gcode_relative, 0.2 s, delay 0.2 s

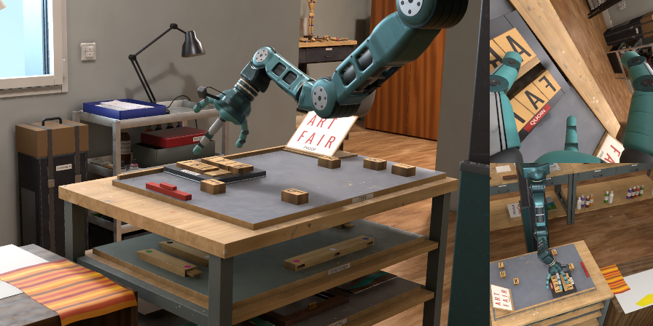R 730 -72 967, 70 -5 -71, 29 -89 35, 147, tips 0 -82 153, 71 41 153, -71 41 153. Base. Camera -729 1382 1347, 66 -72 -22, -73 -68 3

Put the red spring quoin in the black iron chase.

G91 G1 X-1.3 Y2.7 Z5.6 A-1.0 B-0.9 C1.3 S147.8
M100 (thumb) 0.0 3.0 0.0
M100 (middle) 1.2 -0.7 0.1
